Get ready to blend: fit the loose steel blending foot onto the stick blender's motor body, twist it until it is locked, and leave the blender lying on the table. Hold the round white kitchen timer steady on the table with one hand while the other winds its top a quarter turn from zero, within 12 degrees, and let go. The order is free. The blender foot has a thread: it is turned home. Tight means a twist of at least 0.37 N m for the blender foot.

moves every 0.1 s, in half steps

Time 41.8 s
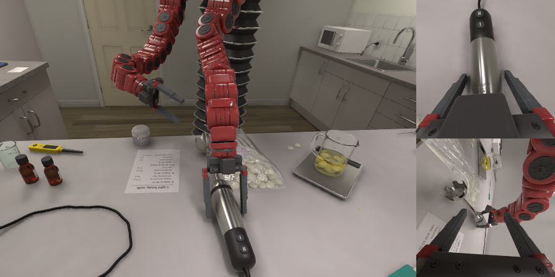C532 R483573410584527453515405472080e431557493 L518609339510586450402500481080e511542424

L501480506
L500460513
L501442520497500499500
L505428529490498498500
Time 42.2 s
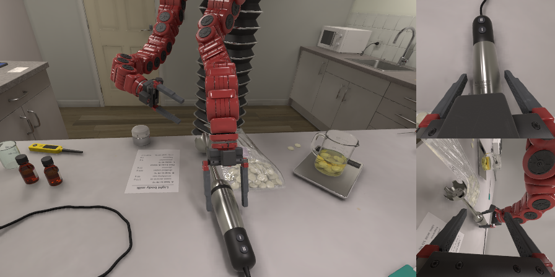C532 R483573410584527453515405472080e431557492 L518602341510585449402500481080e513542426

L507420537480498496500
L508416545471500494500
L508420554463500493500e594514584
L508430558463502493500e587514583
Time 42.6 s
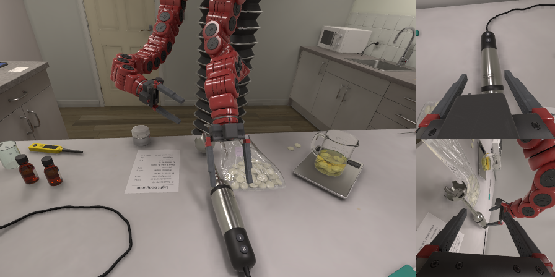C532 R483573410584527453515405472080e431557492 L520589348514575435402501479080e526545437

L506438557463502493500e571520577
L503448547469502495500e546530562
L506460535477500498500e526530545
L505472520485498501500
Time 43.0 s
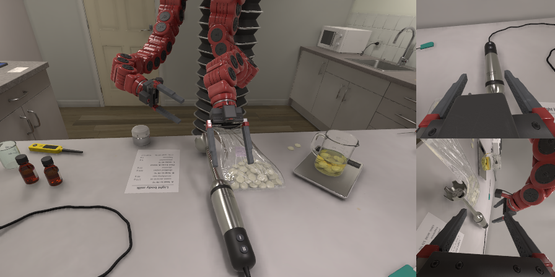C532 R483573410584527453515405472080e431556492 L521580355516563424402500480080e535549448

L503486512
hold
hold
hold
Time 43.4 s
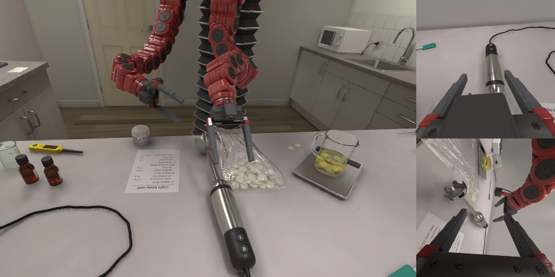C532 R483573410584527453515405472080e431556492 L521580356516561423402499479080e536550450

hold
hold
hold
hold
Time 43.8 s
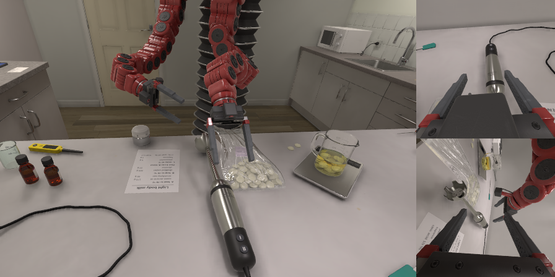C532 R483573410584527453515405472080e431556492 L521580356516561423402499479080e536550450

hold
hold
hold
hold
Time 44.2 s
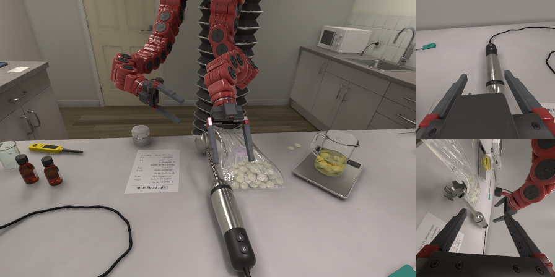C532 R483573410584527453515405472080e431556492 L521580356516561423402499479080e536550450

done
